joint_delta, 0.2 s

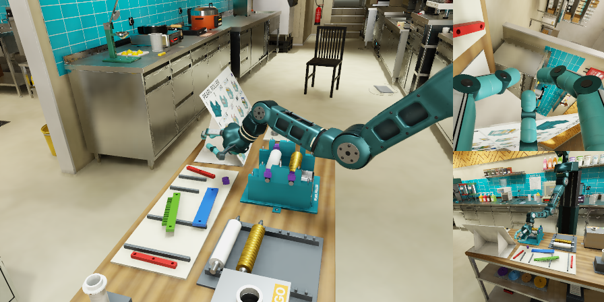R joints 1 34 68 14 -70 4, 764 21 140, 95 5 -29, 30 -26 92, 23, tips 0 -20 152, 17 10 152, -17 10 153. Torso joints 717. Base. Camera 78 701 603, 59 -66 -47, -75 -66 -3

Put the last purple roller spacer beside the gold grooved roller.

R506501505464499300501i500500500m500500500 B500500500
